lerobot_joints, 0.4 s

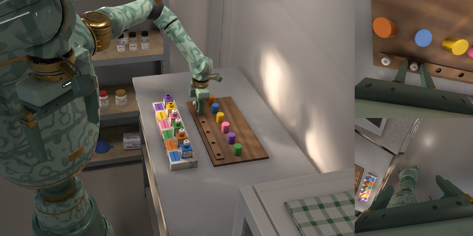R joints 138 39 -103 95 -101 129 -171, 408 -202 500, 0 0 -100, 0 -100 0, 110. L joints 80 96 -120 96 101 -55 60, 243 579 33, 0 0 -100, 71 -71 0, 31. Torso joints 431. Base. Camera 822 -502 879, -44 68 -59, 84 54 0
{"right_j1.pos": 137.7, "right_j2.pos": 39.2, "right_j3.pos": -103.2, "right_j4.pos": 94.8, "right_j5.pos": -101.2, "right_j6.pos": 129.0, "right_j7.pos": -170.9, "right_grip.pos": 100, "left_j1.pos": 79.9, "left_j2.pos": 95.7, "left_j3.pos": -119.7, "left_j4.pos": 95.8, "left_j5.pos": 101.2, "left_j6.pos": -54.7, "left_j7.pos": 60.4, "left_grip.pos": 28, "t1.pos": 430.8, "forward.pos": 0.0, "left.pos": 0.0, "turn_left.pos": 0.0}

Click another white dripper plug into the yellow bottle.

{"right_j1.pos": 137.7, "right_j2.pos": 39.2, "right_j3.pos": -103.2, "right_j4.pos": 94.7, "right_j5.pos": -101.1, "right_j6.pos": 129.0, "right_j7.pos": -170.9, "right_grip.pos": 100, "left_j1.pos": 79.9, "left_j2.pos": 95.8, "left_j3.pos": -119.6, "left_j4.pos": 95.8, "left_j5.pos": 101.3, "left_j6.pos": -54.9, "left_j7.pos": 60.4, "left_grip.pos": 0, "t1.pos": 430.8, "forward.pos": 0.0, "left.pos": 0.0, "turn_left.pos": 0.0}
